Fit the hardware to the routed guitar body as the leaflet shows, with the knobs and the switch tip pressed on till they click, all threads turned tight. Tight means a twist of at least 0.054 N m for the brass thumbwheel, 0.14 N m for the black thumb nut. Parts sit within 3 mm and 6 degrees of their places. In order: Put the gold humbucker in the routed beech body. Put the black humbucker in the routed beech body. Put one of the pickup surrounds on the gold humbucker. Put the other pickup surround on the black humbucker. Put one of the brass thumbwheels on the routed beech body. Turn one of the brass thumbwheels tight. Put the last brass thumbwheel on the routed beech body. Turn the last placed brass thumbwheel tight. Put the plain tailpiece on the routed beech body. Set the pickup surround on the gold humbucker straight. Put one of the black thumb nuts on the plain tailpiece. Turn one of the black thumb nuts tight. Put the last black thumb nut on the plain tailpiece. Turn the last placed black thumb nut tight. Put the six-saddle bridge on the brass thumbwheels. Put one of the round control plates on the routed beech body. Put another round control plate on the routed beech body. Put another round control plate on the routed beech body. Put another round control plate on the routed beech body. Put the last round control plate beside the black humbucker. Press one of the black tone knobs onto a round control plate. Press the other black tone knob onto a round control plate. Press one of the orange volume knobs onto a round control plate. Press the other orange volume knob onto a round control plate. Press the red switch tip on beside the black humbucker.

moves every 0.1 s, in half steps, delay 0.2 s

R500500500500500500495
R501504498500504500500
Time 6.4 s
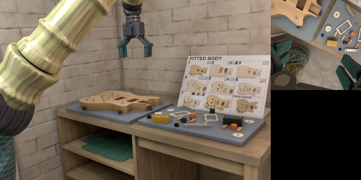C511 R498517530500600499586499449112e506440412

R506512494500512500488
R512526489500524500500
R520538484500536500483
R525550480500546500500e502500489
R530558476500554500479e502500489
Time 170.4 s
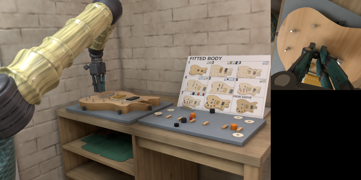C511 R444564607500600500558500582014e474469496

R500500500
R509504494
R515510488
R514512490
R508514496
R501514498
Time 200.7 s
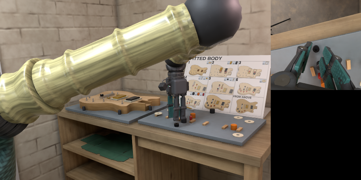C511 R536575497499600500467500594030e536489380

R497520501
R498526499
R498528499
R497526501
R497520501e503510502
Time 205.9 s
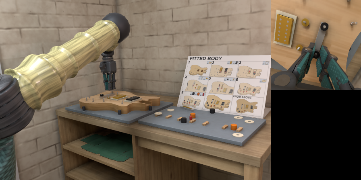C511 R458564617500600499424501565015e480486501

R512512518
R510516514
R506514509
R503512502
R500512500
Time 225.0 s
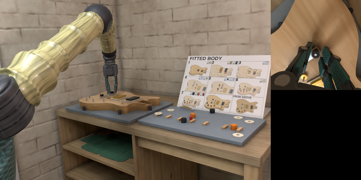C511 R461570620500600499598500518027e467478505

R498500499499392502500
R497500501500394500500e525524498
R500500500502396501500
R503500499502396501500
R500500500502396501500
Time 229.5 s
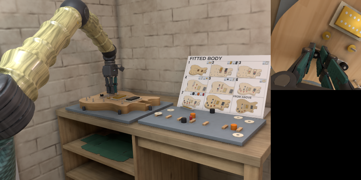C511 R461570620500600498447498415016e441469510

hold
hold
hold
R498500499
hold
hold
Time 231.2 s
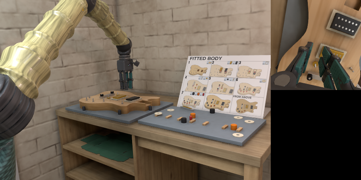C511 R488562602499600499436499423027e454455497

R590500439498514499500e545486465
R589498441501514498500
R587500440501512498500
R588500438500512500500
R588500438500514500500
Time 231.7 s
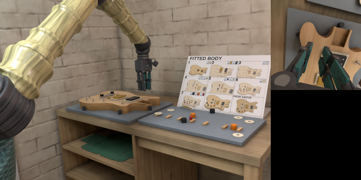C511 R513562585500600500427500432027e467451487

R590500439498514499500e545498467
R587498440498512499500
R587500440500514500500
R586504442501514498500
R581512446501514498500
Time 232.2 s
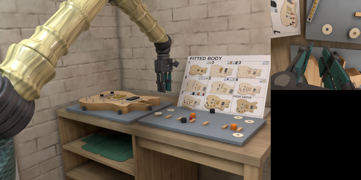C511 R537562568499600499419499442027e479451478

R568522454500512500500
R549538465498508499500e534522489
R533548476
R518542488
R505528496
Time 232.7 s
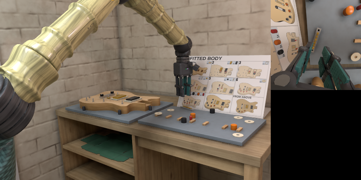C511 R556569556500600500413499451027e489456474

R498514499
R498504499
hold
hold
R500510500
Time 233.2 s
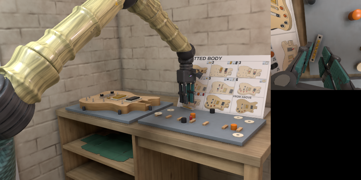C511 R558574555500600500413500451027e490457474

R498522499
R498528499
R500528500
R500524500
R500520500
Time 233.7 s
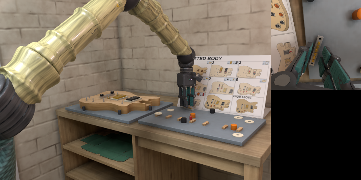C511 R558580555500600499413500451027e491460476

hold
R497502501
R497498501
hold
R500498500500500500473
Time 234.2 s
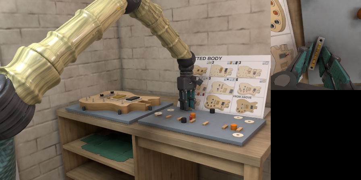C511 R558583555500600500413500451027e491461477

hold
hold
hold
hold
hold
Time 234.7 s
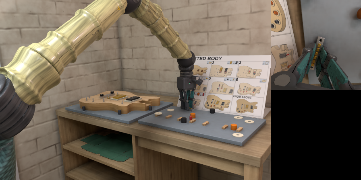C511 R558583555500600500413500451013e491461477

R500486500
R497468501
R493446503
R484430506500498500500
R467426517500486500500e480464482
R449436526500470500500
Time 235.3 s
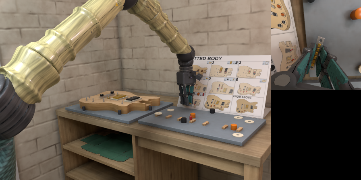C511 R557572555500600500413500450013e488456475

R433460537500458500500
R418480544500450500500
R409494548499446502500
R406498548499446502500
R408498550500446500500e482496512
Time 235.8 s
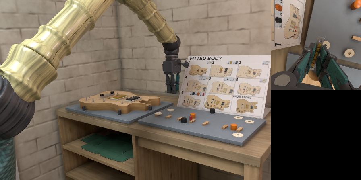C511 R537563566500600500440500420013e481450474

R408498550500446500500e485498512
R408498550500446500500e483502515
R408500550500446500500e481504518
R406500548499446502500
R406500548501446503500
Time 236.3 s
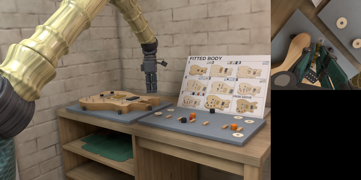C511 R512563579501600499488499401013e476449479

R408500550502446501500
R409498548500446500500
R408498550500446500500e482516527
R409500548500448500500
R418500544500448500500
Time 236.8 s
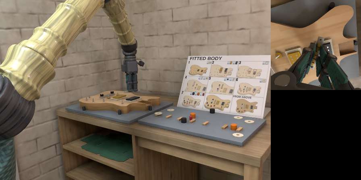C511 R486563593501600499540499408013e469452486

R426498540502448501500
R438500533501456503500
R453504524499470502500
R465506517500484500500
R472504513
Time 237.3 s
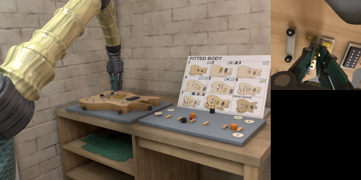C511 R467563603500600498574498433013e464457493

R486500507
hold
hold
hold
R498506499
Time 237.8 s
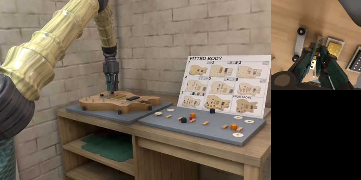C511 R464564605501600499576499435013e462458495

R500514500500498500500e509508501
R500518500
R500516500
R500516500
R500518500
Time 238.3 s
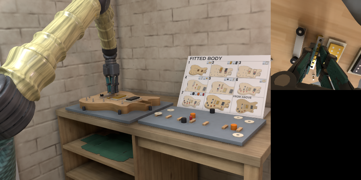C511 R464568605500600499576499435013e463460495

R500514500
R500508500
hold
hold
R500504500501500498510
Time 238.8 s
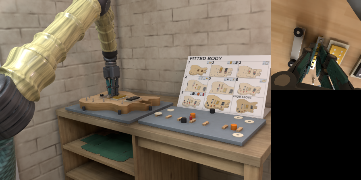C511 R464570605500600499576499435013e464461496

hold
hold
hold
hold
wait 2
R498486499
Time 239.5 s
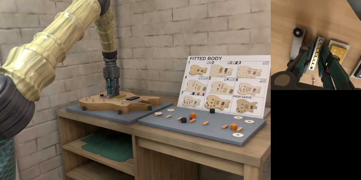C511 R464571605501600499576499435023e463461496

R501472496
R515460481
R533460464500500500507
R551474445e543468449
R563488429501498503511e554468440
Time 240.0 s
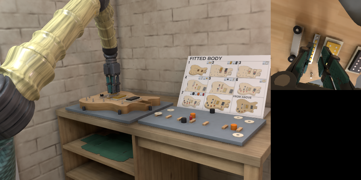C511 R467564601501600499576499435025e465455491

R570496422e552470436
R570498422500498500504e549474436
R568500422e548478438
R568500422498498499505e546480437
R570500422
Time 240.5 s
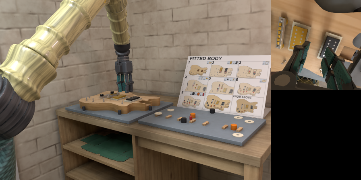C511 R486562580500600500577500437040e479447474

R569498423500498500500
R569498423500498500503
R568500422
R569502423e544496433
R569506423498498499500
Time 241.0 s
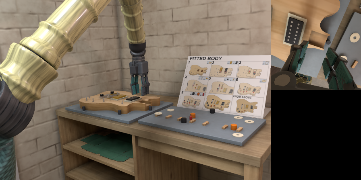C511 R505562559500600501578500438048e491443455

R561514432
R550524442500498500500
R535538458
R525546473
R513542487
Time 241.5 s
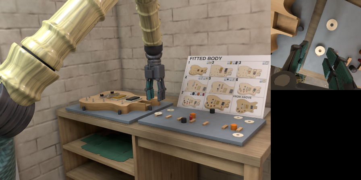C511 R521568541500600501579501439048e501444442

R503530495498500499500e509514508
R498514499
hold
hold
R493506496
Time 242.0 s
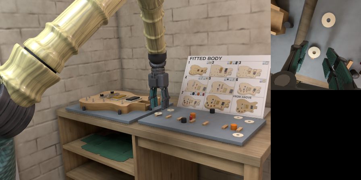C511 R523575539500600500579500439048e503447443

R488514492
R490520493
R493522496
R497522498
R497516501
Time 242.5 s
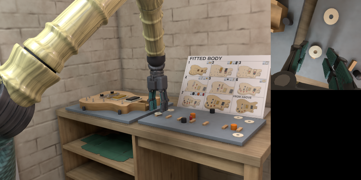C511 R521579538500600500579500439048e503447444

R499508502
R500502500
hold
R498500499
R498500499500500500460
R500500500500500500460
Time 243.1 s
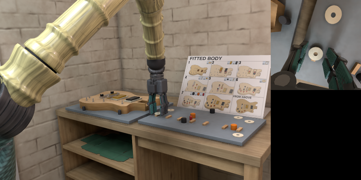C511 R521581538500600500579500439048e503448445

R500500500500500500460
R500500500500500500469
hold
hold
R497486501
R496468502
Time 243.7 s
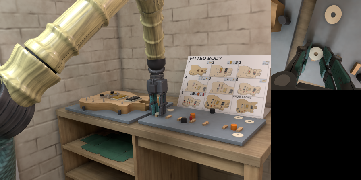C511 R521581538500600500579500439031e503448445

R491444506e490480482
R481430514e485476483
R460432531e473476504
R440446551
R427470567
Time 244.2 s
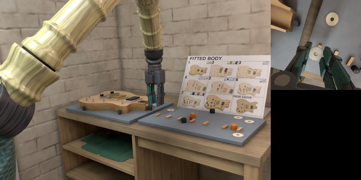C511 R516567542500600500579500439031e499443442

R421490570
R418500571e463504564
R420500572499500502500e465508561
R421500570e459510562
R420500572e456510560
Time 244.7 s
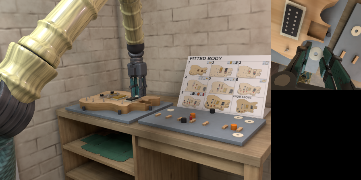C511 R495563560500600499579499439031e487442459

R416500569e456510560
R419498569e454512559
R421500570502498501500e452516559
R421500570e452518559
R418498571e450520558
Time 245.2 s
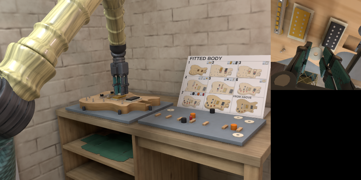C511 R473563580500600499580499440031e474445476

R419500569e448524557
R419500569e448528557
R421500570500500500500e448532557
R421500570e447534556
R422504568e446538553
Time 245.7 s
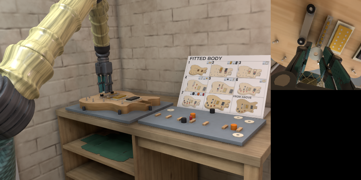C511 R450563599500600499580499440031e459452492

R430504559e450536546
R444506549e460532539
R464510534
R478514519
R490508508
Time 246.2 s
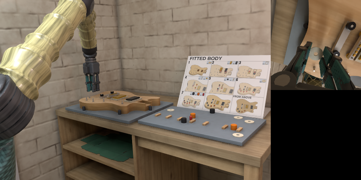C511 R433565614500600498580499440031e447462504

hold
hold
hold
hold
hold
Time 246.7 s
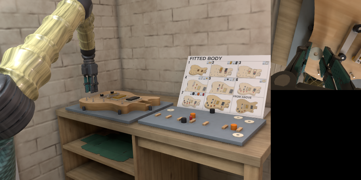C511 R432566615500600499580499440031e446463505

R492504490
R484508480
R483510479501500498500
R487510484
R494512491
R499516497
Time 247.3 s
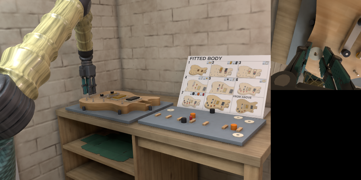C511 R429568611501600500580499440031e444460503

R500520500
R500522500
R500516500
R500508500
hold
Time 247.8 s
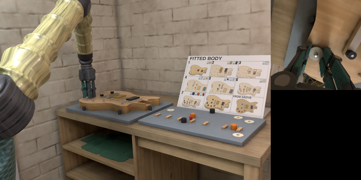C511 R428573611501600499580499440031e444462504

hold
R500502500500500500510
hold
hold
hold
hold
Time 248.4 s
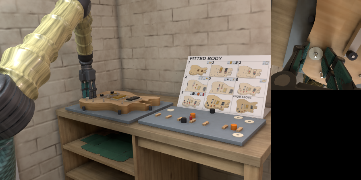C511 R429573611501600499580499440041e444462504

hold
R498488499
R501472498
R512452493e513478480
R527444484
R557460471500498500500
R582482458500494500503
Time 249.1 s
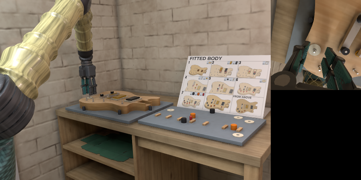C511 R431564609501600500580499440041e447457500

R594494452
R595498450500496500500e567484456
R592498450500496500500
R595500450500496500500
R594500452498496499500
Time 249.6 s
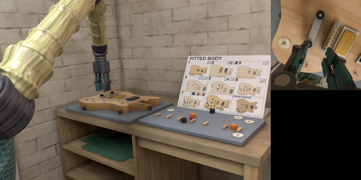C511 R456562597500600500582500443044e463451488

R594500452498496499503
R594500452500496500500e560498453
R594498452e562500452
R595500450498496499500e556502455
R592500450498496499500
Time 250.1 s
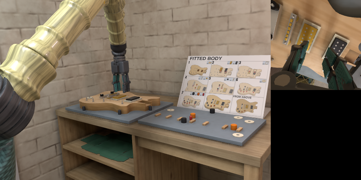C511 R483562583500600500584500446047e479449476

R591500452500496500500
R594498452500496500500
R595500450e550510454
R594500452500496500500e550512454
R594502452e546512456
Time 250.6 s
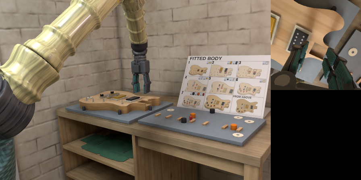C511 R509562570500600500586500449047e494451463

R591504452499496497500e542514458
R581512457499496497500
R569524464
R553538475500498500500
R533548483
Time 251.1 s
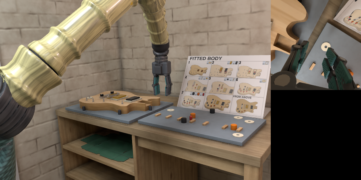C511 R532565558500600500588500452047e505455452

R515542491
R504528498
R500514500
hold
hold
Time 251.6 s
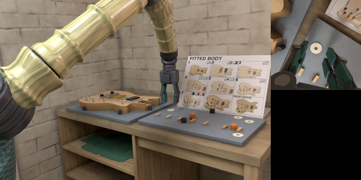C511 R537575555500600500588500453047e508460453

hold
R497510501
R497524501e507514507
R499532502e509518508
R502532501e506516509
R500526500e504512508
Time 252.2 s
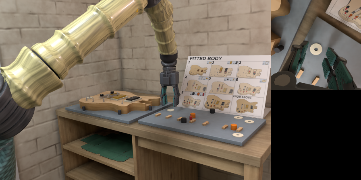C511 R537578555500600500588500453047e509462454

R498518499e503508507
R500508500e502504504
R500502500e502502501
Re500502500
R500502500500500500500
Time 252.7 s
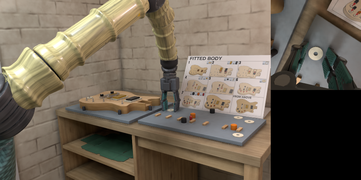C511 R537583555500600500588500453047e510464455

R499502502500500500460
R499502502500500500460
R499502502500500500460
R497504501502500501467
hold
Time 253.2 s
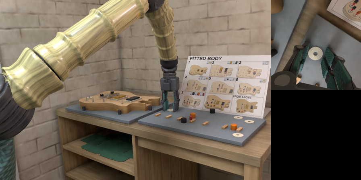C511 R538583555500600499588500453033e509464456

hold
R497488501
R497470501
R494444501
R484426506e487468484
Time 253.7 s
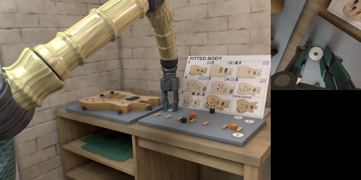C511 R537582556500600500588500453033e509462455

R460422517e476462494
R435434527e464462507
R414458537e459470523
R403482542e458478535
R400496542e456482541
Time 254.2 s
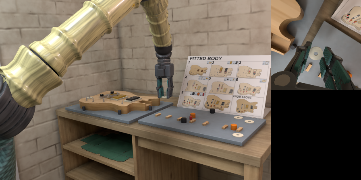C511 R527564560500600500588500453033e501453455

R400500542e457486544
R399500544500498500500e455490543
R399500544e454492544
R400500542e453494543
R400498542e453494543
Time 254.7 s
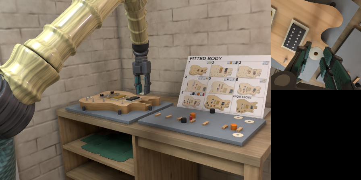C511 R499563571501600500588499453033e488449466

R399500541e450496544
R400500542500500500500e447498544
R400500542e447502544
R400498542e447502544
R400500542
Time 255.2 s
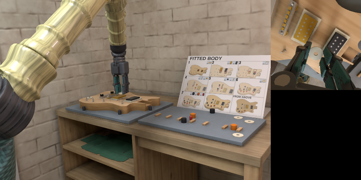C511 R472563583501600499588499453033e474448479

R400500542
R400502542499500502500
R403500542e447516541
R414504537500498500500e453516536
R428506529e459514530
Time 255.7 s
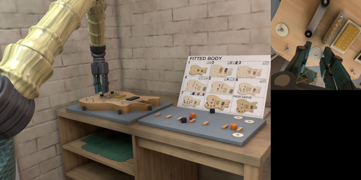C511 R444563595500600498588499453032e457450491

R451508520
R471512512
hold
R497502501
R500498500
